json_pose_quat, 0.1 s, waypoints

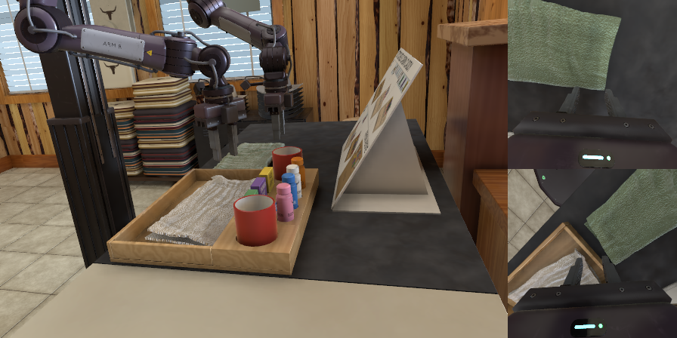R 374 -144 78, 0 0 -100, 57 82 0, 36. L 444 124 53, 0 0 -100, 0 100 0, 47. Base. Camera 696 -986 341, -28 90 -33, 96 26 -9
{"right": {"position": [0.374, -0.144, 0.078], "rotation": [0.001, 0.297, 0.955, 0.000], "gripper": 0.036}, "left": {"position": [0.444, 0.124, 0.053], "rotation": [0.002, 0.001, -1.000, 0.000], "gripper": 0.047}, "base": [0.000, 0.000, 0.000]}

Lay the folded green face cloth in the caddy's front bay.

{"right": {"position": [0.382, -0.136, 0.076], "rotation": [0.000, 0.259, 0.966, 0.000], "gripper": 0.039}, "left": {"position": [0.444, 0.124, 0.049]}}
